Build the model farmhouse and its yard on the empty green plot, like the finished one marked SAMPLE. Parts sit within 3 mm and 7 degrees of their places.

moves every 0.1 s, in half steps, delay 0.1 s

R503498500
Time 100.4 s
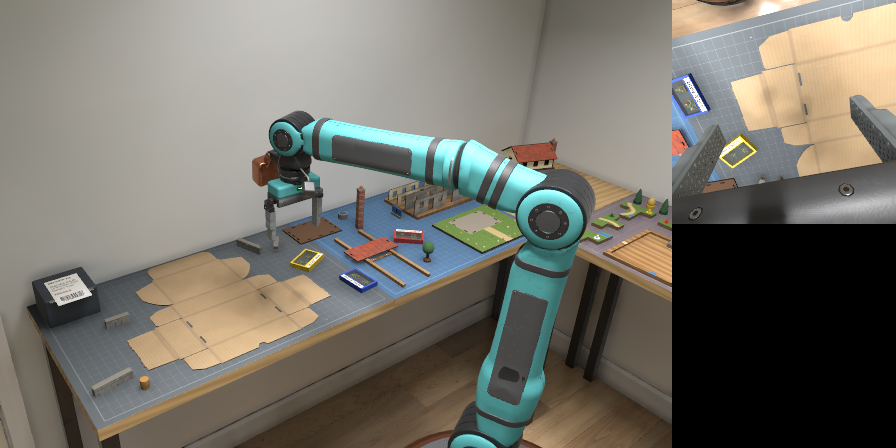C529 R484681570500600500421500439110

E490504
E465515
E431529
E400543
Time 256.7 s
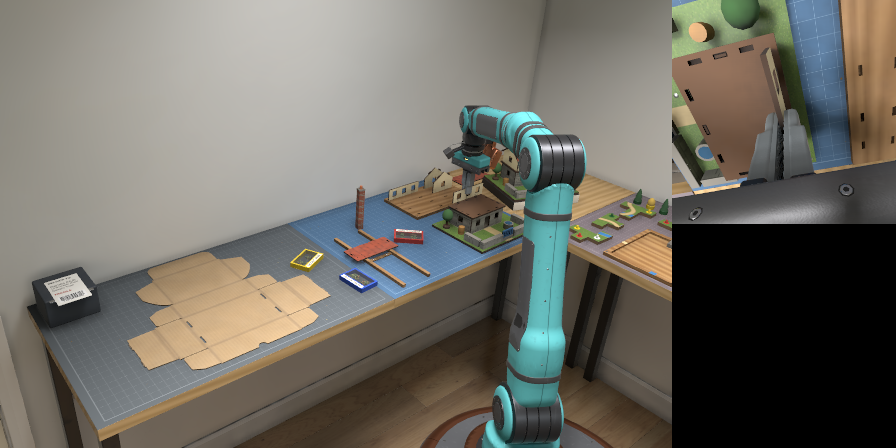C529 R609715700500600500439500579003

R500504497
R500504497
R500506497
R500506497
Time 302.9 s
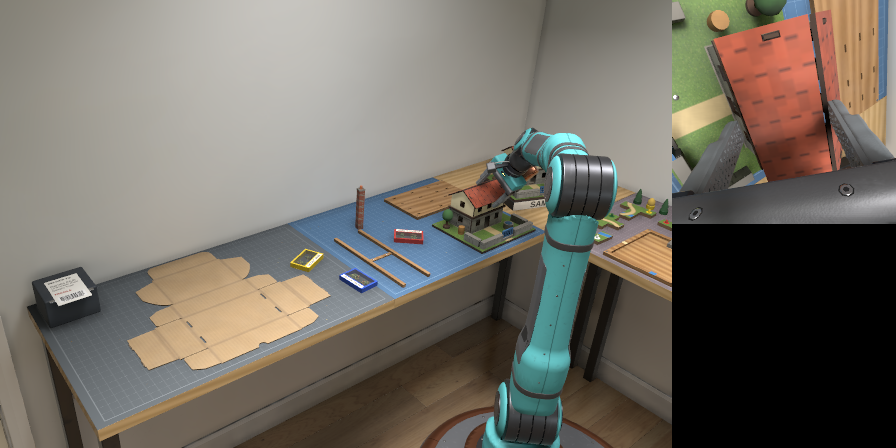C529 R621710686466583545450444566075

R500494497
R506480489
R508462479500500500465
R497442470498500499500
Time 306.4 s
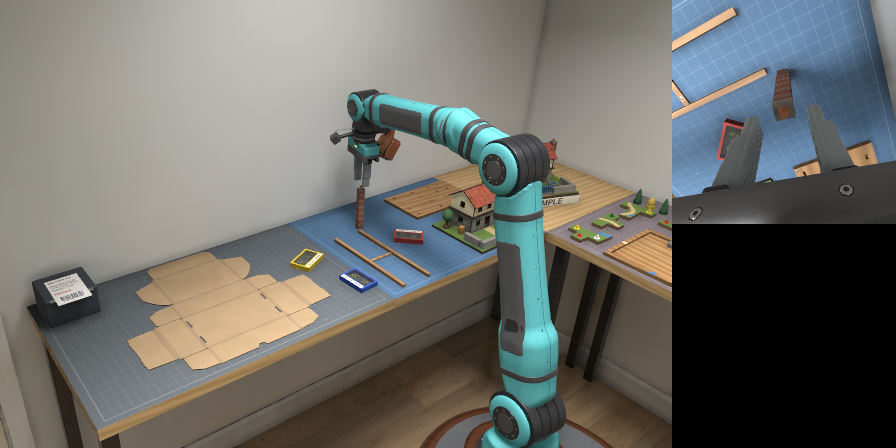C529 R527701682500600500457500590040

R499528497
R499536497
R501536498
R501530498
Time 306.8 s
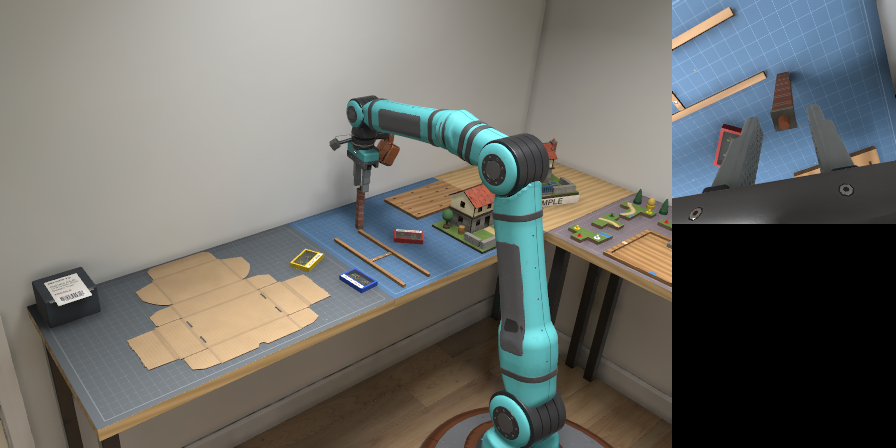C529 R527707682500600500457500590040

R501520498
R501512498
hold
hold
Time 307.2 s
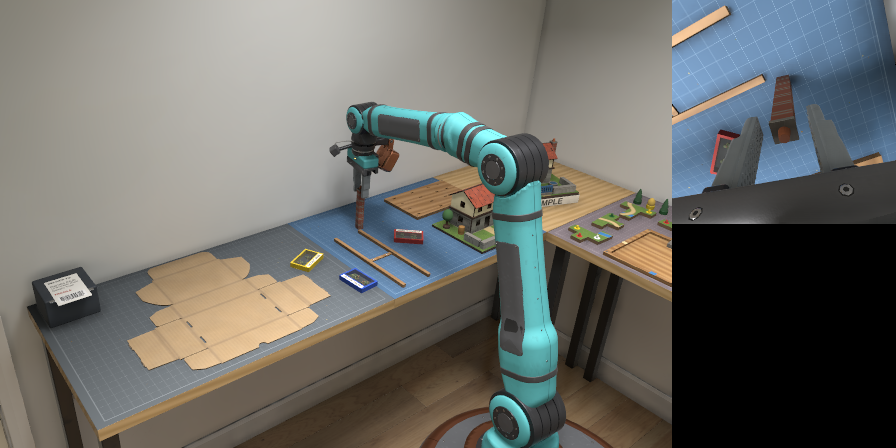C529 R527710682500600500457500590040

hold
R501498498500500500471
hold
hold
hold
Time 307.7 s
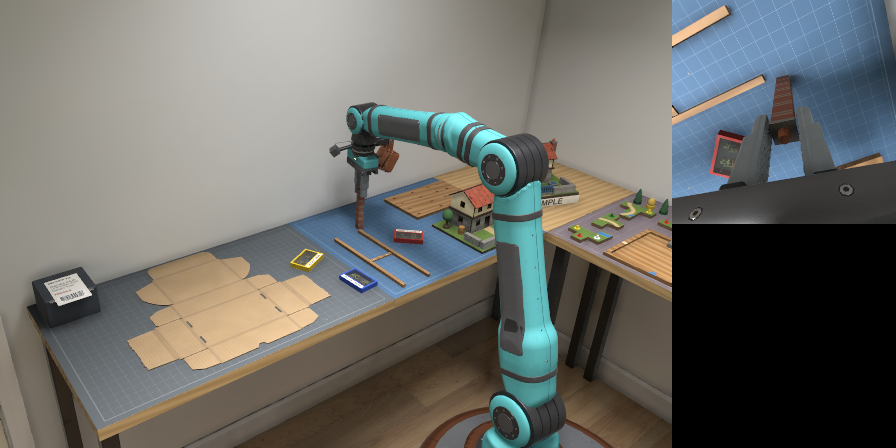C529 R527710682500600500457500590019

R501494498
R501478498
R503454499
R514424504
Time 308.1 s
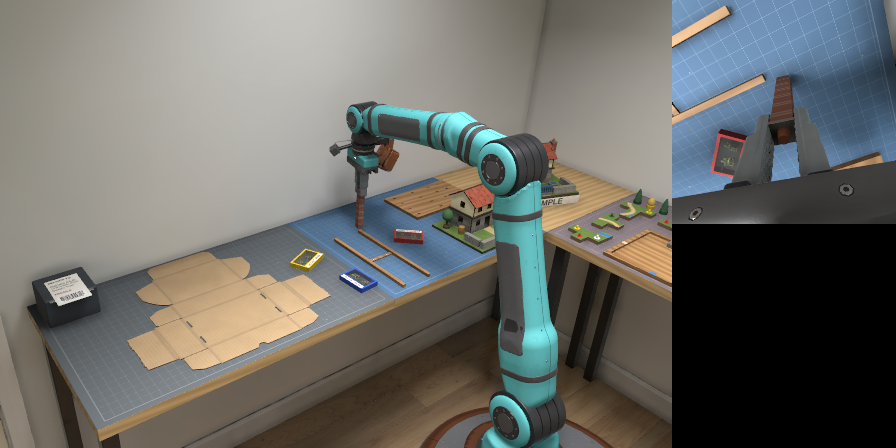C529 R527707682500600500457500590019

R531402515
R563400530500498500500
R595410543
R620430555500496500500
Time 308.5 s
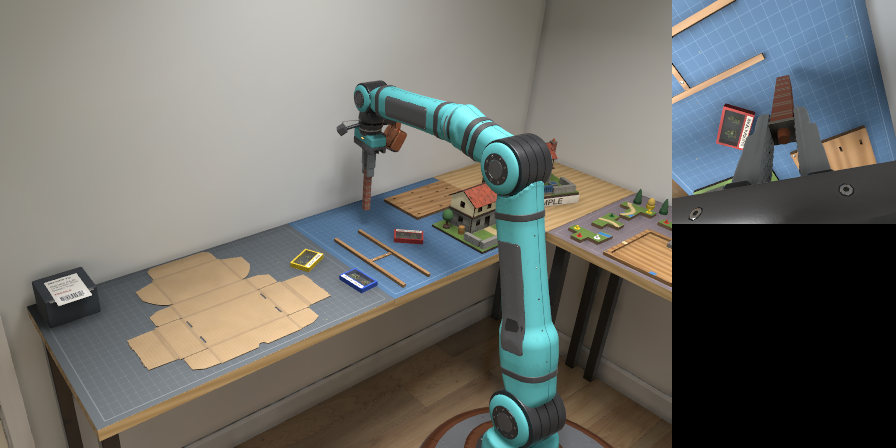C529 R536691686500600500456500590019

R632444562500494500500
R638458563501492498500
R641466562501492498500
R644470557501492498500
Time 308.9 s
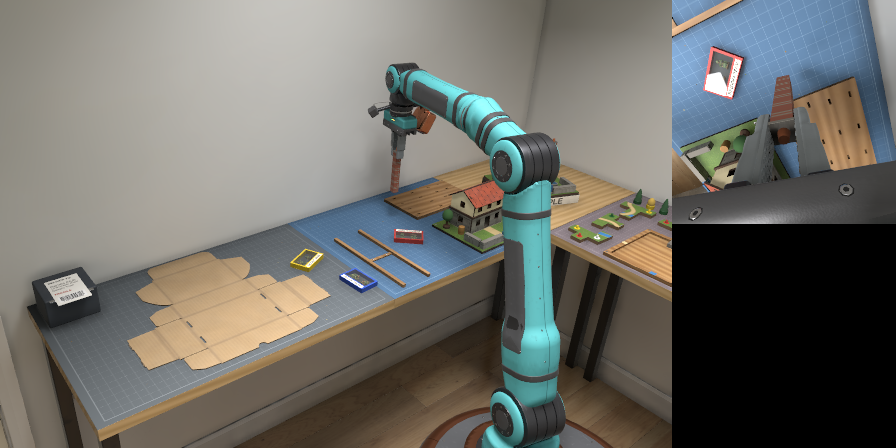C529 R559683698500600500453500588019

R647470552501492498500
R650470543501490498500
R651470537501490498500
R652470529501490498500
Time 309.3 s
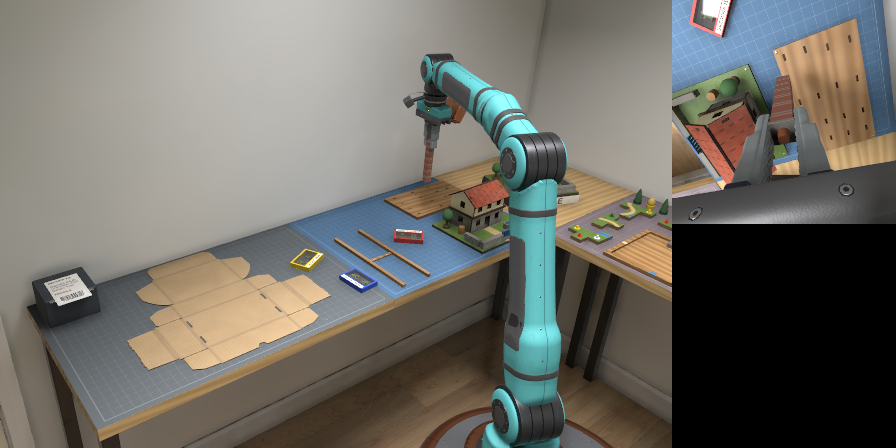C529 R585678706500600500448500585019

R652470523501490498500
R654472514500490500500
R655474510500492500500
R656480504501492498500
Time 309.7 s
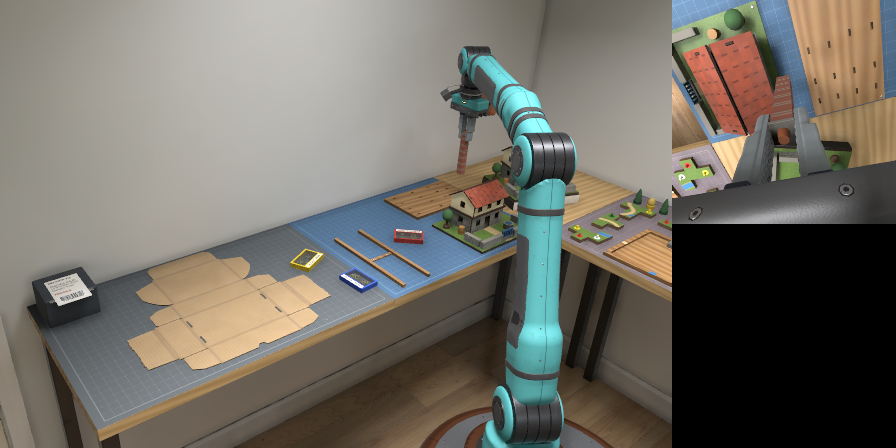C529 R612674710499600500443500582019

R653492501501494498500
R634514497501494498500
R605540494
R561574491
